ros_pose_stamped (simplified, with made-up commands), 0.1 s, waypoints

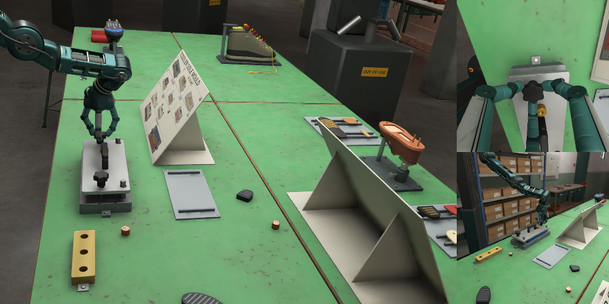R 514 -234 102, 0 0 -100, 16 -99 0, 35, tips 0 -26 152, 22 13 152, -22 13 152. Base. Camera -485 -1200 746, 80 40 -44, 49 -86 11
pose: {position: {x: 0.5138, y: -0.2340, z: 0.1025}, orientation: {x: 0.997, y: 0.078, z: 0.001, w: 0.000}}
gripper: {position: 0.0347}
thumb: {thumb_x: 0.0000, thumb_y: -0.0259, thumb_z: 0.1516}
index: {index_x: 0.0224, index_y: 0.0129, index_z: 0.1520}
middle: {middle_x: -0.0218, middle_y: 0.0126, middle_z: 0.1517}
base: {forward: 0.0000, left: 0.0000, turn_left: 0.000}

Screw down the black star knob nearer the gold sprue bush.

pose: {position: {x: 0.5144, y: -0.2334, z: 0.1030}, orientation: {x: 0.998, y: 0.070, z: 0.000, w: 0.003}}
gripper: {position: 0.0224}
thumb: {thumb_x: 0.0000, thumb_y: -0.0269, thumb_z: 0.1516}
middle: {middle_x: -0.0223, middle_y: 0.0126, middle_z: 0.1523}
base: {forward: -0.0001, left: 0.0000, turn_left: 0.000}
